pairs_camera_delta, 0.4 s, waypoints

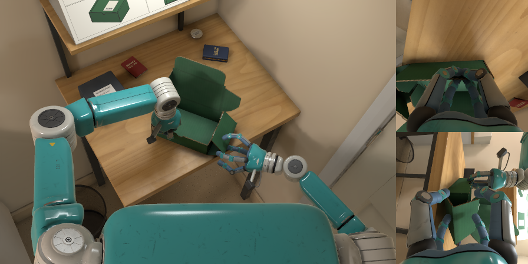R 77 56 1262, -94 -23 27, 17 -96 -24, 63, tips 0 -38 123, 38 0 123, 0 38 123, -40 0 123. L -93 -2 1282, -2 44 90, -94 29 -17, 1, tips 0 7 122, 7 0 122, 0 -8 122, -7 0 122. Base. Camera 2031, 6 -50 -87

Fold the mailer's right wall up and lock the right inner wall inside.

R: position x=-2 y=-40 z=+9 rotation rx=-1.6 ry=+3.5 rz=-0.9 grip=+1 thumb thumb_x=+0 thumb_y=+0 thumb_z=+0 index index_x=+0 index_y=+0 index_z=+0 middle middle_x=+0 middle_y=+1 middle_z=+1 ring ring_x=+4 ring_y=+0 ring_z=-1 | L: position x=-2 y=+8 z=+10 rotation rx=-0.7 ry=-0.2 rz=+0.4 grip=-1 thumb thumb_x=+0 thumb_y=-24 thumb_z=-18 index index_x=-32 index_y=+0 index_z=-28 middle middle_x=+0 middle_y=+33 middle_z=-29 ring ring_x=+33 ring_y=+0 ring_z=-30 | base forward=+0 left=+0 turn_left=+0.0
